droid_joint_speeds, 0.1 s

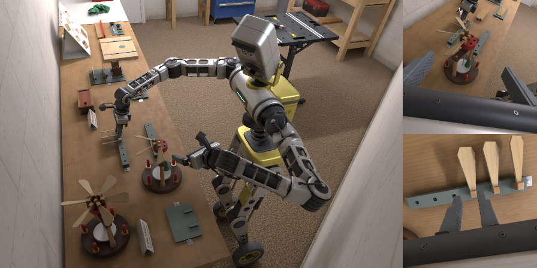R joints 84 28 -93 57 -97 70 27, 627 -220 97, 23 1 -97, 6 -100 0, 26. L joints 47 84 -31 117 133 -57 137, 404 217 337, 32 -82 -47, -93 -36 0, 110. Torso joints 464. Base. Camera 636 944 1101, -26 -70 -67, -95 31 5

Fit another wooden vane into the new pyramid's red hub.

[-0.19, -0.11, -0.03, -0.24, -0.04, -0.19, -0.05, 0.77, 0.00, 0.00, 0.00, 0.00, 0.00, 0.00, 0.00, 0.00, 0.000, 0.000, 0.000, 0.00]
